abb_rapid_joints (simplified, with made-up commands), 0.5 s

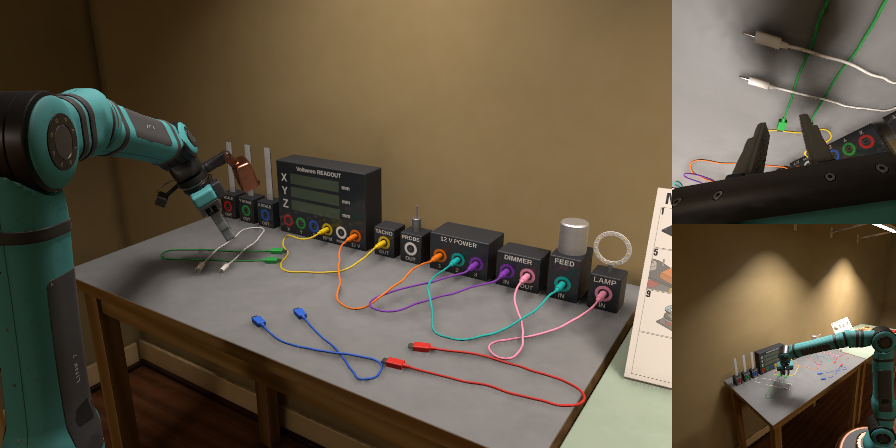R joints -53 1 107 -26 65 78, 515 448 83, 41 -12 -91, 26 96 0, 38. Camera 23 -783 561, 50 80 -34, 84 -54 -3
MoveAbsJ [-52.6,1.3,106.6,-25.9,64.7,77.6], v10, fine, tool0;
g_MoveTo 37.6;

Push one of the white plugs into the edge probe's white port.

MoveAbsJ [-47.2,-3.2,111.3,-10.5,48.3,24.5], v150, fine, tool0;
